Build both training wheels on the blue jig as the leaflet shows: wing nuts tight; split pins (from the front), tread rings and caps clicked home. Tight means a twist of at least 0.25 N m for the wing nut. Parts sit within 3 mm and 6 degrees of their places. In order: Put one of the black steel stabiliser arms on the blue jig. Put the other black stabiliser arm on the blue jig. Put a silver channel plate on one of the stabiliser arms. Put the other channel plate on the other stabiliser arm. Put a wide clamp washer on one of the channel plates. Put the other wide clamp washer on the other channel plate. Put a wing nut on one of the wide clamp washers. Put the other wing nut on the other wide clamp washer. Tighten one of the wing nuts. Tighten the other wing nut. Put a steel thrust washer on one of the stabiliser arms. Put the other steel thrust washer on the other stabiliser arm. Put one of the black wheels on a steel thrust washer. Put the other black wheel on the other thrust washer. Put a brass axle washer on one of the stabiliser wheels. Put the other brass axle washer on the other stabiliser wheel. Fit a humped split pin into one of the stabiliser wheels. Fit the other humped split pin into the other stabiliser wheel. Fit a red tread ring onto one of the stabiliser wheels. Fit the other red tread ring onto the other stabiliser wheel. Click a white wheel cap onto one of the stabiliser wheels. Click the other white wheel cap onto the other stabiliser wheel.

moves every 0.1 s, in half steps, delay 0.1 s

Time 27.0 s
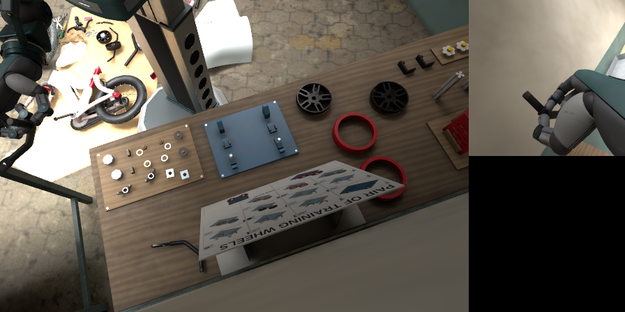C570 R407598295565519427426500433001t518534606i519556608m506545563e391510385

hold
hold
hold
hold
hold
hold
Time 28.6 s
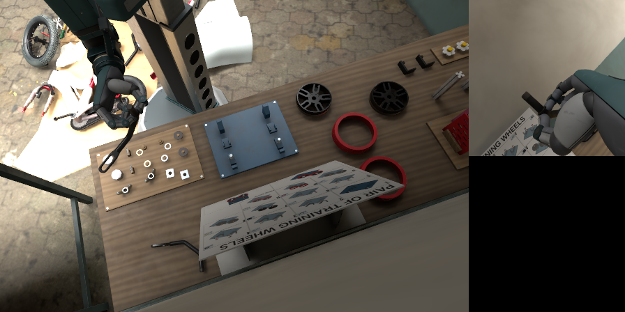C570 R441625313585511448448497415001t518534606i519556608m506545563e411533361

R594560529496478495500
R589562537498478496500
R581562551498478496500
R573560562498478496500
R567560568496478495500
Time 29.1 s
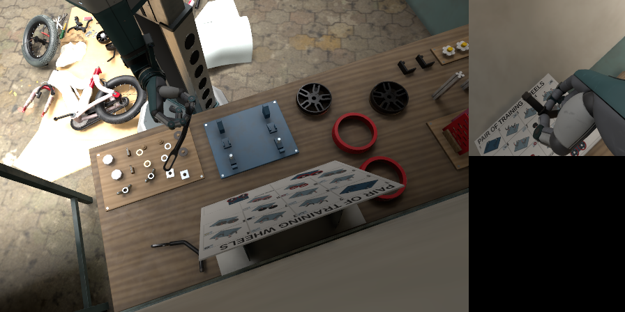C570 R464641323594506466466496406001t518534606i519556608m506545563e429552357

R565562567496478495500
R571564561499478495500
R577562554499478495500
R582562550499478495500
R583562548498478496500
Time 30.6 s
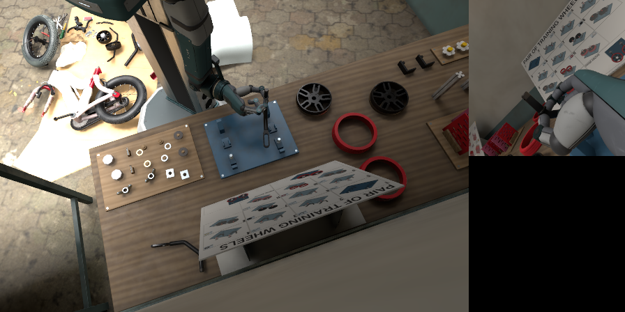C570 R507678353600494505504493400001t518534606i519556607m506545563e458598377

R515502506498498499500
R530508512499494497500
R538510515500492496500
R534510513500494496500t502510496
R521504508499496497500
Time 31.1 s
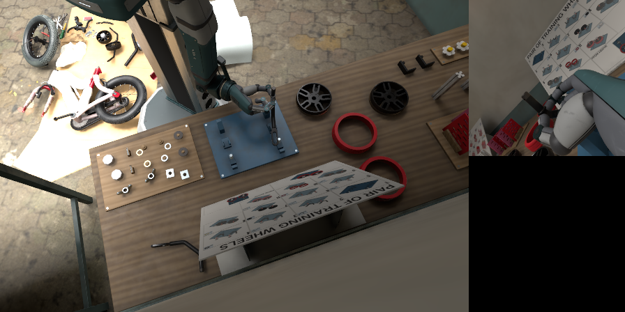C570 R513680356599492509508493401001t518534606i519556607m506545563e459600379

hold
R499500502
R499500502
hold
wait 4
R503500502494500499500
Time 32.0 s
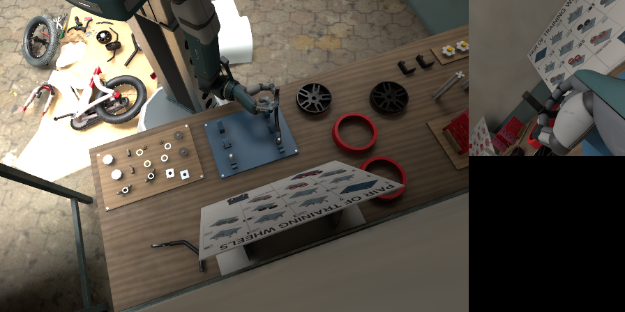C570 R515680356599491510509493401002t519534606i520556607m506545563e459601381

R506500501491500499500
R504500500494500499500
hold
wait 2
R500502500499500502500
R500506500
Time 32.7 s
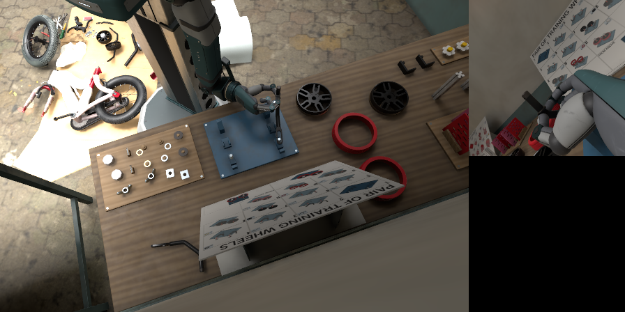C570 R516680356599491510509489401002t519534606i520556607m506545563e459603381

R500508500499500502500
R500508500499500502500
R500506500
R500504500
R500508500
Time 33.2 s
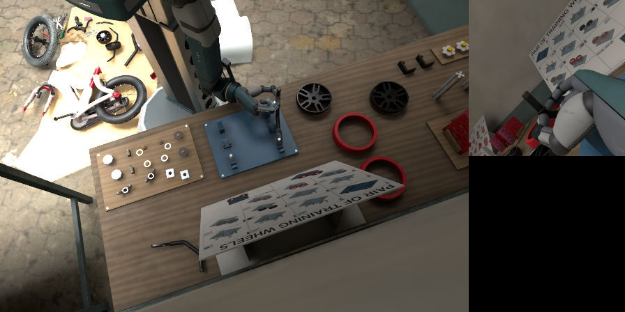C570 R516682356599492510509488401002t519534606i520556607m506545563e459604381

R500512500
R499516502
R500514500
R497510501
R498502499
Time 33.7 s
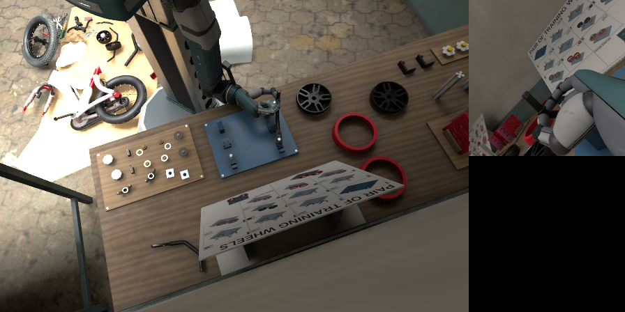C570 R516685356599492510509488401002t519534606i520556607m506545563e458607382

hold
hold
R484500500498502499500
R468500500497504498500
R461502500497504498500
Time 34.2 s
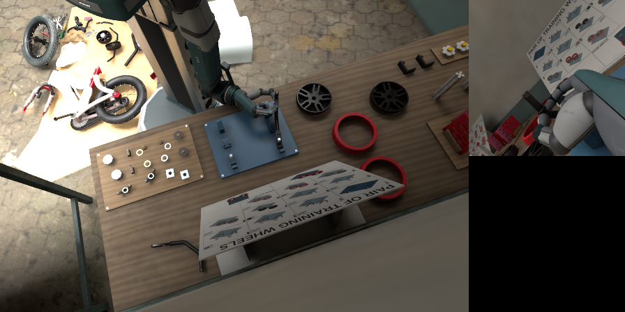C570 R514686356599492509508488401001t519534606i520556607m506545563e458608381

R465504501498504499500
R475510499503502499500
R487516499505502499500
R495516497
R499510495500502500500
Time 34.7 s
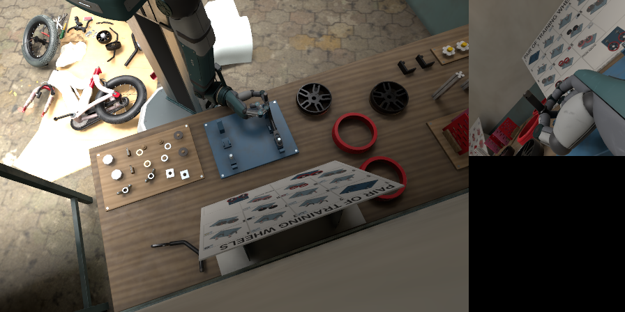C570 R508689357599490507506489401000t518535605i519556608m506545563e456611380

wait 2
Rt501508499
hold
Rt501506499i502489492
Rt500502499i500496497
Rt501499500i501501500
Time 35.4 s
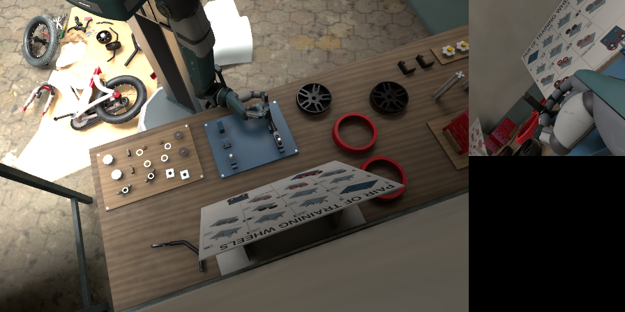C570 R508689356599491507506488401001t518535605i518556608m506545563e456612380

Rt501496502i501503500
Rt500494501i500504499
Rt499491500i499511499m500499505
Rt499494500i498509499m500498507
R500500500t500498500i499505500m500498507
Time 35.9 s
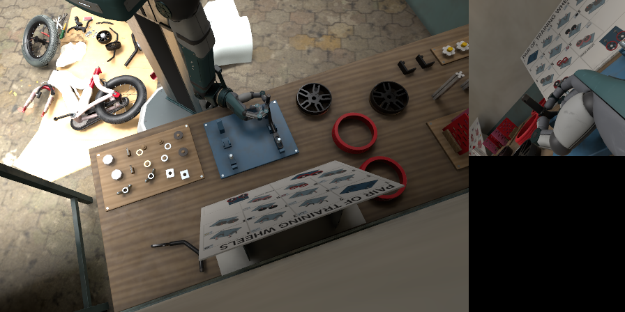C570 R508689356599491507506488401011t518528606i519563608m506544564e456612380

R496498500m500500506
R478488499501502503500i500499500m500501504
R460470498502506504500m500501503
R469434498507504508500
R488410500508502514500
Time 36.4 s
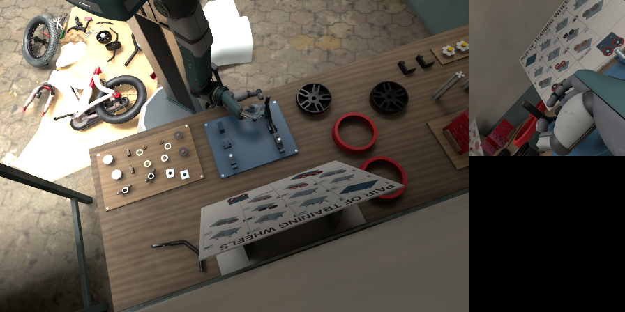C570 R504687355600492505504489401014t518526606i517568608m506543573e456608378

R500432500506500510500
R502472501
R500496500
hold
Rt500500501i500501500
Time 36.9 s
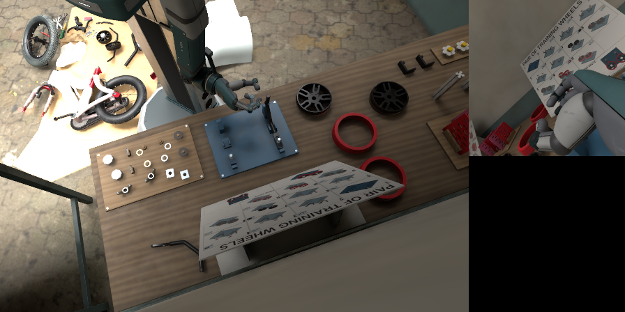C570 R502674355600499504504494400014t518526606i517567608m506544574e458592376

Rt513507502i499509505m500500506
Rt534523501i500534509m498510532
Rt545541490i504559500m497553550
Rt534553476i506560485m498597527
Rt508554467i508534485m500595492
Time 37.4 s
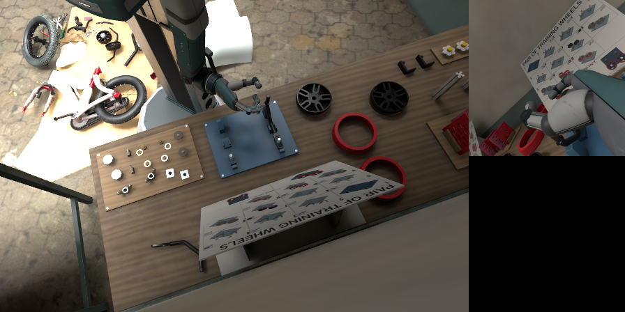C570 R502674355600499504504494400019t552547608i517604617m504557611e458592376

Rt491538475i506512491m502556476
Rt489520486i504506494m501512491
Rt494504499i498494506m500493506
Rt497487509i492464524m499456520
Rt490472513i491430527m500413501
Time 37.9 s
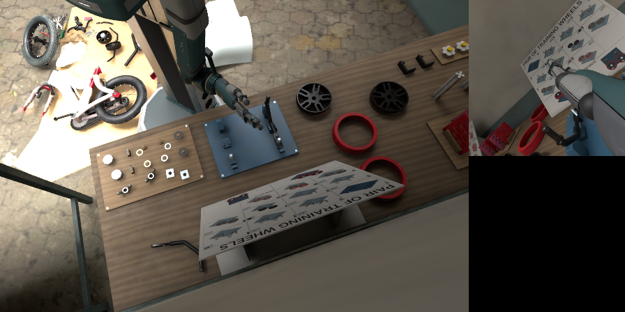C570 R502674355600499504504494400026t559602575i525639601m504646609e458592376

Rt479460508i495425515m502410463
Rt469458496i500446501m503446454
Rt477470494
Rt486482497i500491498m500497492
Rt494496497i500495499m500499494
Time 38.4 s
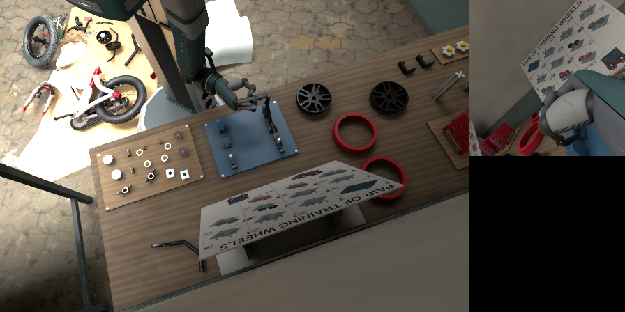C570 R502674355600499504504494400000t529551583i517553626m506544581e458592376

R499492497499500502500t497498498i500498499m500500495
R491460483498504508500t498498499i500498499
R482432467494508515500t499498499i500499500
R473440450490512522500t499499500
R470466436487516527500
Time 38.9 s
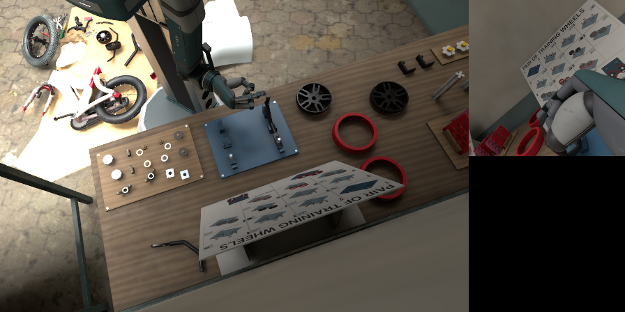C570 R500667352600504501501492400000t521545581i517549625m506544575e456583374

R467486428487516531500
R467492425488516532500
R464494426490514533500
R462494422489514535500
R464494419491512536500
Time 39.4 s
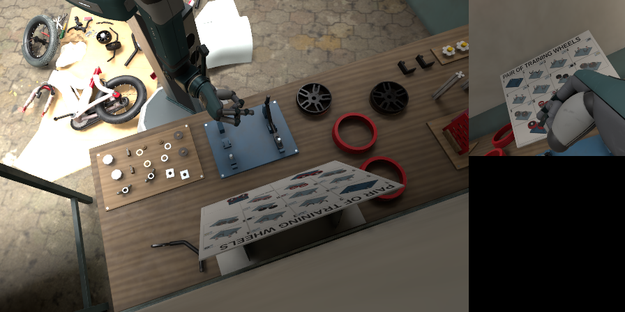C570 R492663333594531486492480402000t521544580i517548625m506544575e447568365

R462494418492510537500
R462494418492508537500
R460494417494508538500
R460496413496506539500
R460496413496504539500
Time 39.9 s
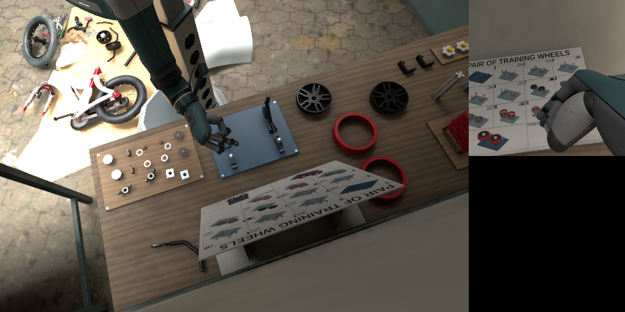C570 R482663312578558475491470405000t521544580i517548625m506544575e435556360

R460494413499502538500
R460494410499502538500
R458494409500500539500
R457494406502496540500
R457496406503496539500
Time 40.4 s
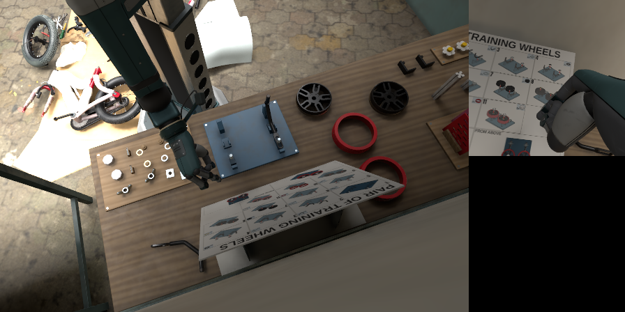C570 R471663289553580473501468405000t521544580i517548625m506544575e425549357

R457498406504494537500
R457502406504492537500
R457508406507490536500
R457522406508488535500
R460542410507488532500
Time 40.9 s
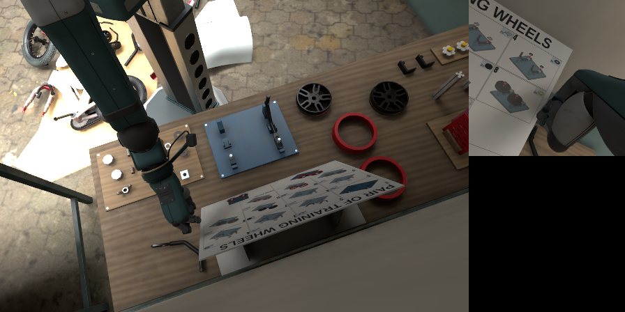C570 R460664265525595480518475405000t521544580i517548625m506544575e418552352

R467566425506488526500
R473586443504490521500
R482600467502494513500
R490600485
R496568495499500502500
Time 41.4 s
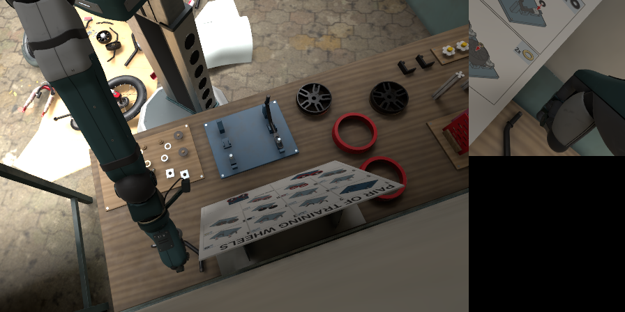C570 R451682248505599487531486406000t521544580i517548625m506544575e415576344

hold
R499502502498500499500
R501500503
R502506501
R502528501
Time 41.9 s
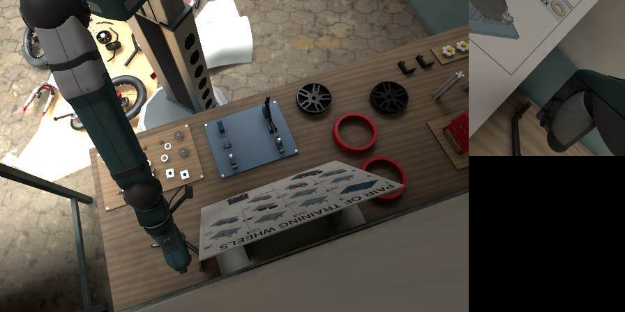C570 R451691247504599487531486406000t521544580i517548625m506544575e415585343

R502548501
R502552501
R500544504
R499526522
R497510542500498500500
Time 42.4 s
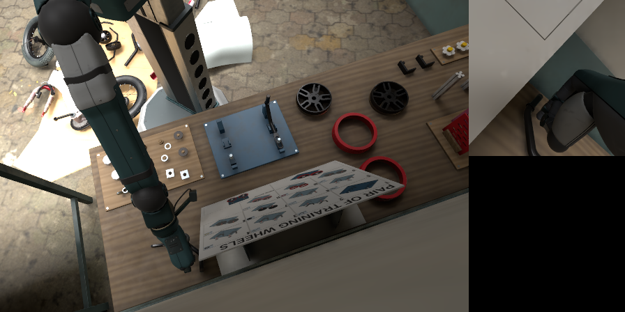C570 R451701248504599487531486406000t521544580i517548625m506544575e415595344

R491500552
R484500556
R476500553
R471500550500502500500
R464500546500504500500
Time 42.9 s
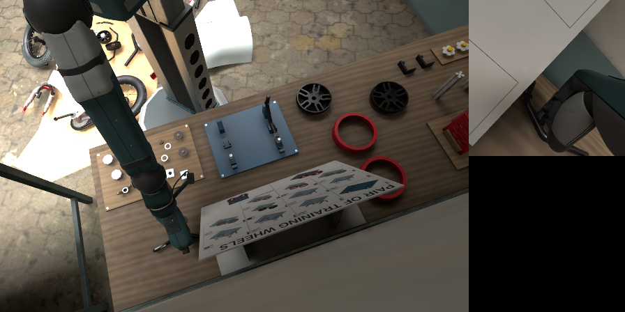C570 R448702260505599487532486406000t521544580i517549625m506544575e416584344

R461500544i500499500
R454500536502506501500
R451500529502506501500i500498499
R448500523502508501500i500499500
R452496516500508500500i500501500
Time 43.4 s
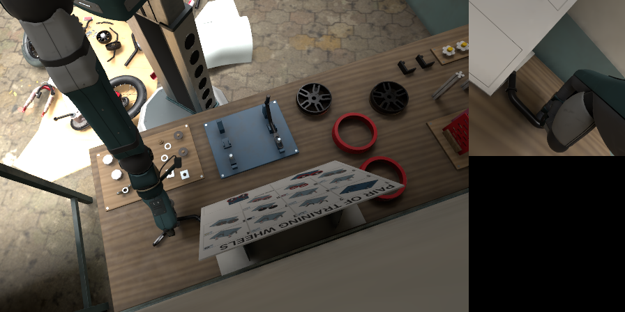C570 R437702271504599487528486405000t521544580i517547624m506544575e412576343

R466474511502510497500
R483452509506510494500i500501500
R487452511509516489500i500499500
R479470516512524484500i500498500
R474482517514528483500i500499500
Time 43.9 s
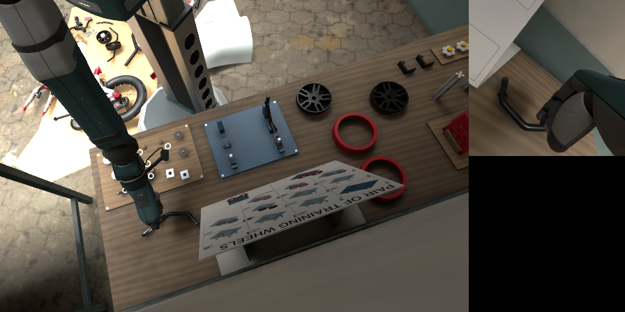C570 R430695274508599489518488402000t521544580i517547624m506544575e408566344

R475484516514528483500i500501500
R476484518513528482500
R478482518512526484500
R486490513508516491500
hold
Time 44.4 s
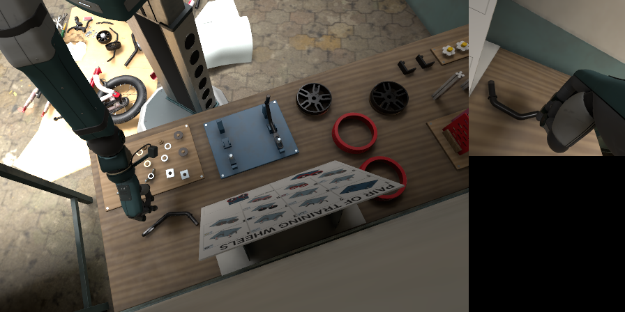C570 R425690279522597497492498400000t521544580i518545624m506544575e404559345

Ri500502501
R500500500500500500500
R497500498499498502500
R488510484494490510500
R480520467487480518500
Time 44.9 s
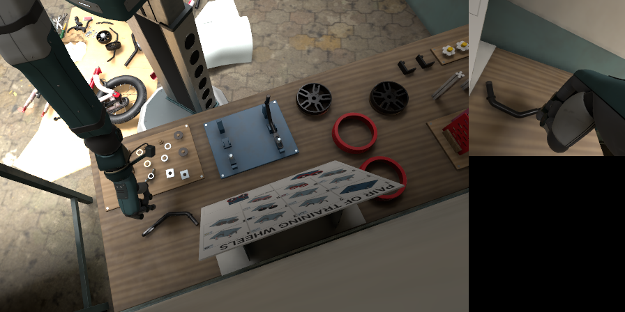C570 R424690280523597497490500401000t521544580i518547624m506544575e404559345

R476526461484476523500
R476528461484476523500
R478534466485478522500
R481538473490484517500
R490534473494492510500
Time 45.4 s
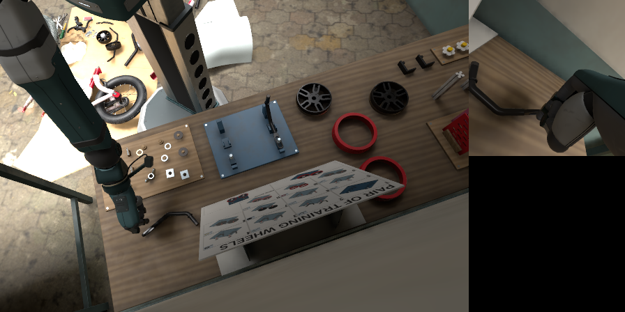C570 R418697271506599489511488401000t521544580i518547624m506544575e402569342

R499522469
R504510461
R509504452i499501500
R515500446498498499500
R522500450
